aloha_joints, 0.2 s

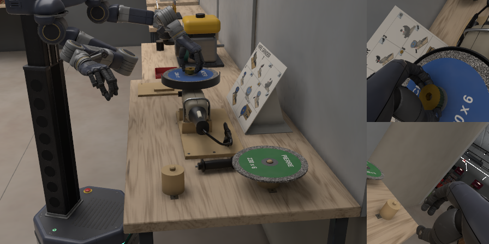R joints -22 60 89 129 -2 -76 -64, 419 -475 250, 47 -33 -82, 67 -48 57, 26, tips 15 26 124, 24 68 125, 7 68 125, -10 40 66, -21 39 59. L joints 15 81 -77 83 50 -79 53, 574 -10 209, 0 -1 -100, -98 22 -1, 40, tips 16 -18 124, 24 -73 125, 5 -74 125, -10 -43 55, -22 -42 50. Torso joints 619. Base. Camera 1011 -1743 738, -24 89 -39, 97 25 -2
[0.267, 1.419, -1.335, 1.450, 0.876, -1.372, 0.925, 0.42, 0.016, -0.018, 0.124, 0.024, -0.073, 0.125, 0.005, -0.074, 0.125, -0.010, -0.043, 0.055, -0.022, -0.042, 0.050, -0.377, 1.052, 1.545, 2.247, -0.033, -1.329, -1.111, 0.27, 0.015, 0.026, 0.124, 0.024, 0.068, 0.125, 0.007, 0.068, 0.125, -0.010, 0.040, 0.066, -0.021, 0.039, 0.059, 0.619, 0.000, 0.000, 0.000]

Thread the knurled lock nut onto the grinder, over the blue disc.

[0.319, 1.412, -1.331, 1.447, 0.980, -1.265, 0.688, 0.43, 0.016, -0.017, 0.124, 0.024, -0.075, 0.125, 0.005, -0.075, 0.125, -0.010, -0.043, 0.055, -0.022, -0.042, 0.050, -0.377, 1.053, 1.544, 2.247, -0.035, -1.329, -1.111, 0.27, 0.016, 0.026, 0.124, 0.024, 0.068, 0.125, 0.006, 0.067, 0.125, -0.010, 0.040, 0.066, -0.021, 0.039, 0.059, 0.619, 0.000, 0.000, 0.000]
